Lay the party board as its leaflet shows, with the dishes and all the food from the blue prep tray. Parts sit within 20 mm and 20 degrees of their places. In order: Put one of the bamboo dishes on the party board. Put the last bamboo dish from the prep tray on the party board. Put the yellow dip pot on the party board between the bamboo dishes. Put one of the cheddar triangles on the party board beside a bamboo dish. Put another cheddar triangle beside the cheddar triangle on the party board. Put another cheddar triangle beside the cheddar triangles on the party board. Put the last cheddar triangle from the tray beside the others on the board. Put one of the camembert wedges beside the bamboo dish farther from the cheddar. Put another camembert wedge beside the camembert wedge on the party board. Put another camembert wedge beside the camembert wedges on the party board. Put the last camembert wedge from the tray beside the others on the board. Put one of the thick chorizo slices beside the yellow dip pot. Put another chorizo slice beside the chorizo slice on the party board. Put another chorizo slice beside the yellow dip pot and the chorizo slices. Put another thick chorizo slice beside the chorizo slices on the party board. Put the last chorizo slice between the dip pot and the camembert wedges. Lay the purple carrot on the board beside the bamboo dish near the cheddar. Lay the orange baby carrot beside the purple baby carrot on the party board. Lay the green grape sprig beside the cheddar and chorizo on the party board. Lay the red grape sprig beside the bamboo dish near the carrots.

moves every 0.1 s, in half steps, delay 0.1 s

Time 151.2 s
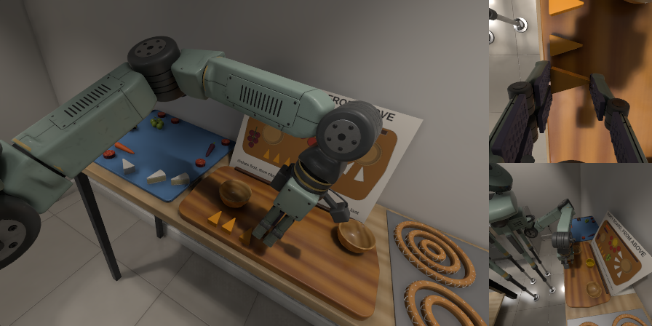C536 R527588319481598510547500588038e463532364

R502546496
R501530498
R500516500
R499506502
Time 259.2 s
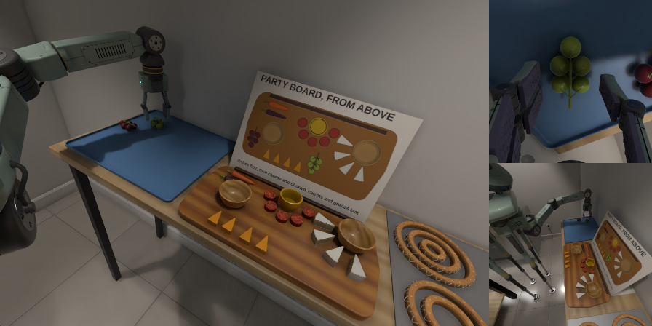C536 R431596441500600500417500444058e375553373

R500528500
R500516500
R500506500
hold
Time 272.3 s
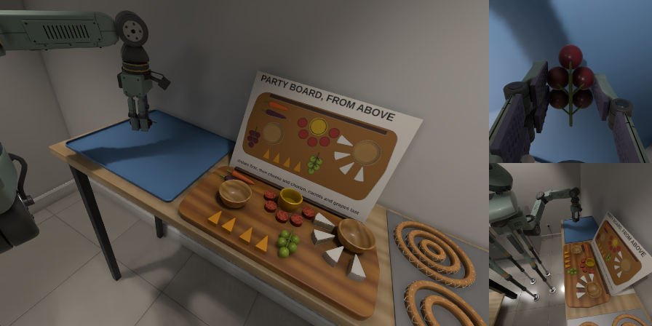C536 R436584402500600501493499600042e359537355

R564500433498462499500e522506524
R564500435498462499500e527508528
R564498433500464500500e531500528
R564500435500464500500e537502530
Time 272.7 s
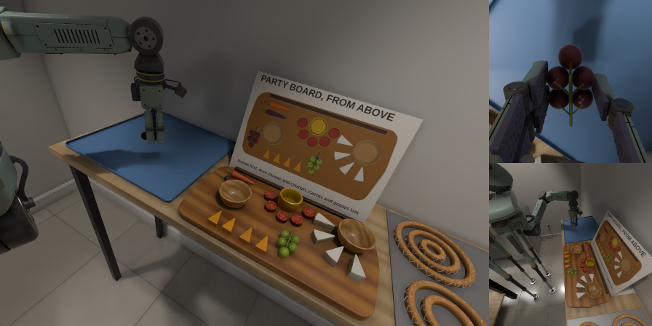C536 R450584387500600500465500593042e364536359

R564500433498462499500e543498531
R564502433498462499500e546504535
R564502433498462499500e552496531
R564508433500460500500e559502534
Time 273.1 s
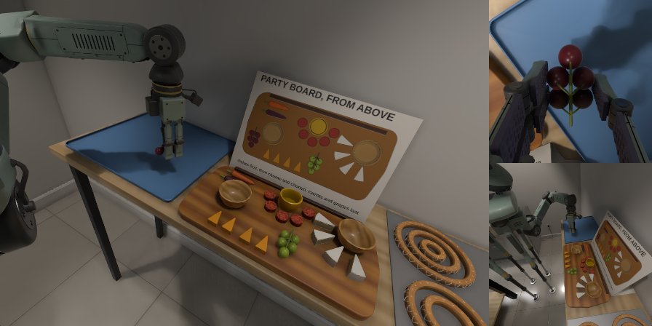C536 R464584372500600500440500580042e374536366

R563516432500462500500e565512539
R564530433499462497500e571514537
R561544436498462499500e573516534
R553548443498466499500e569524532
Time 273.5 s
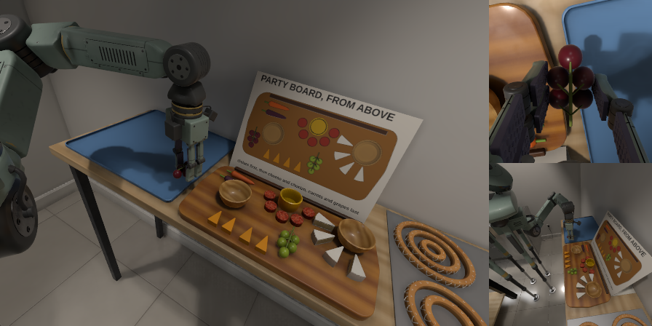C536 R480591356499600500417500556042e393538376

R543544456501474498500e554514521
R524530476501486498500
R510518489
R501506498498498499500
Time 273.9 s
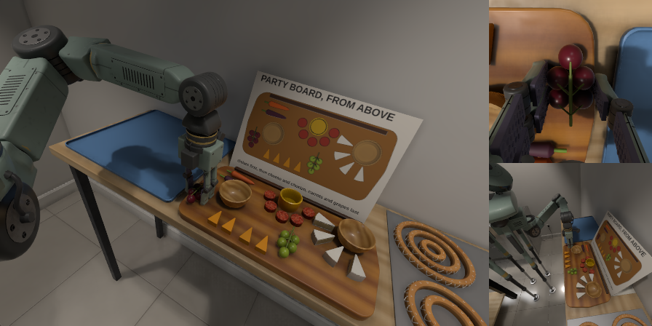C536 R486598350500600501411499545042e401539379

hold
hold
hold
R502500501500500500514
R502500501500500500506
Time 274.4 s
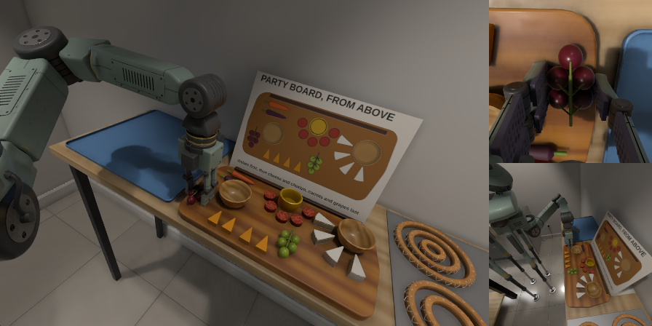C536 R486598349500600500411500545042e401540379

R500500500
hold
R500496500
R500492500
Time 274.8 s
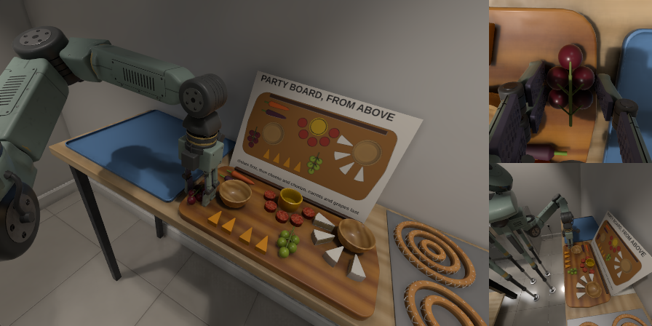C536 R486598349500600500411500545049e401540379

R500480500
R500462500
R496444498500500500540
R494432495500500500540
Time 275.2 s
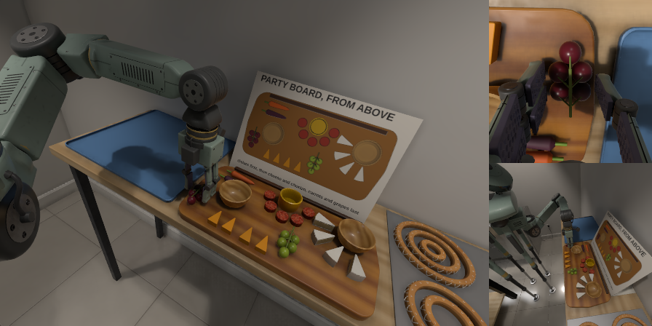C536 R486592349500600500411500545049e400536377

R481424484500500500540
R460422468500500500540
R442426455500500500540e462478478
R432434451499500502540e459484479
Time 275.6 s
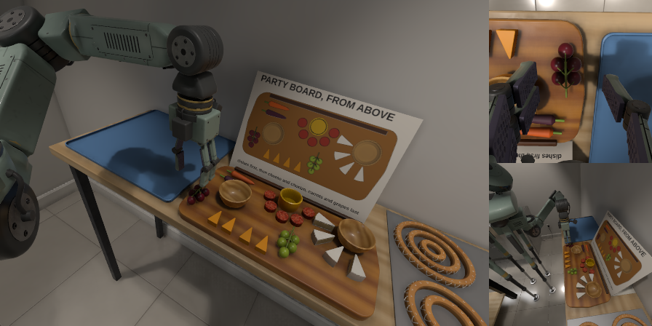C536 R481577346501600500411501545068e396531374

R442446458499500502540e465486479
R464462472499500502534e480490486
R484480488
R494492495
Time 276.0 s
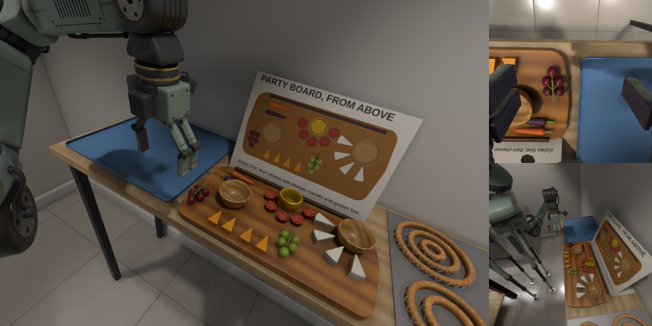C536 R470564337501600500411501545107e389528369

hold
hold
hold
hold
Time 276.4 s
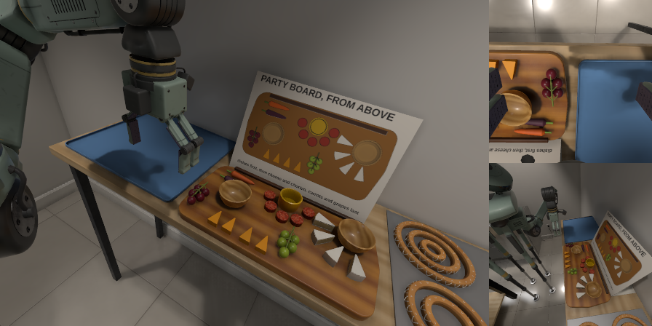C536 R469564336500600500411500545119e389528369

hold
hold
hold
hold
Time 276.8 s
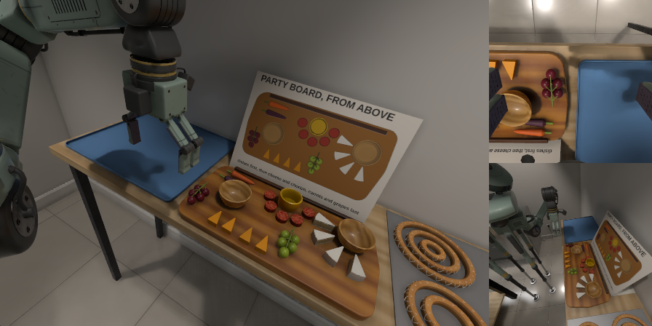C536 R469564336500600500411500545119e389528369

hold
hold
hold
hold
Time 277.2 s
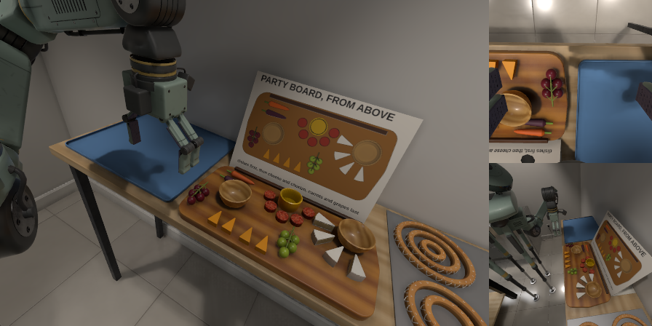C536 R469564336500600500411500545119e389528369

done
